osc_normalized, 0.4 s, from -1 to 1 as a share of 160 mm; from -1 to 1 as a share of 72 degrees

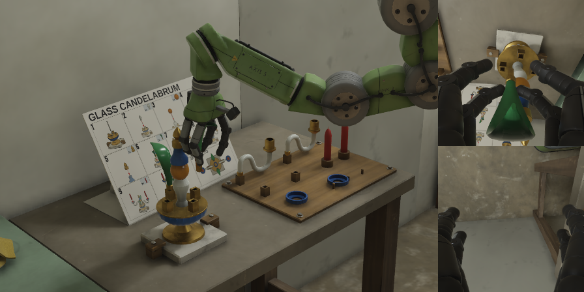R 390 -424 975, 0 0 -100, 6 100 0, 126, tips 18 -74 147, 18 74 147, -18 74 147, -18 -74 147. L 416 452 1025, 10 0 -99, -9 100 -1, 47, tips 19 31 147, 18 -32 147, -18 -15 144, -18 15 144. Base. Camera -709 1431 1692, 68 -62 -40, -68 -73 -3

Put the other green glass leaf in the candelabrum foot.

[0.000, 0.000, 0.000, 0.000, 0.000, 0.000, -1.00, 0.000, 0.000, 0.000, 0.000, 0.000, 0.000, 0.000, 0.000, 0.000, 0.000, 0.000, 0.000, -0.022, 0.137, -0.202, 0.002, -0.001, -0.064, 0.26, 0.000, 0.000, 0.000, 0.000, 0.000, 0.000, 0.000, 0.000, 0.000, 0.000, 0.000, 0.000, 0.000, 0.000, 0.000]
